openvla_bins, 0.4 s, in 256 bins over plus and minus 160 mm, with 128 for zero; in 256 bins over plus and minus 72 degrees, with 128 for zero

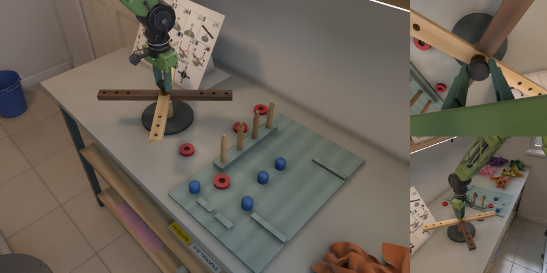R -132 -158 1101, 2 72 69, -69 -49 53, 37. Base. Camera 773, -2 -72 -69

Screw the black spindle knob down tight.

128 128 128 128 128 128 127 128 128 128
